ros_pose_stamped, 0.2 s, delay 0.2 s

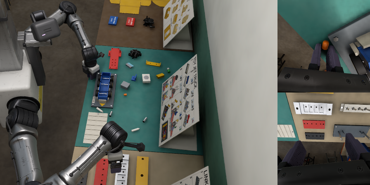R 391 -429 1075, 0 0 -100, 0 -100 0, 94. L 336 252 812, 0 0 -100, 58 -82 0, 16. Base. Camera 333 -1005 2194, 14 62 -78, 99 -16 5
right_pose: {position: {x: 0.3906, y: -0.4289, z: 1.0747}, orientation: {x: 1.000, y: 0.000, z: 0.000, w: 0.001}}
right_gripper: {position: 0.0940}
left_pose: {position: {x: 0.3357, y: 0.2522, z: 0.8121}, orientation: {x: 0.953, y: 0.304, z: -0.001, w: 0.001}}
left_gripper: {position: 0.0161}
base: {forward: 0.0000, left: 0.0000, turn_left: 0.000}

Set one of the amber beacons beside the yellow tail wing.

left_pose: {position: {x: 0.3358, y: 0.2521, z: 0.8123}, orientation: {x: 0.952, y: 0.306, z: -0.001, w: 0.001}}
left_gripper: {position: 0.0001}
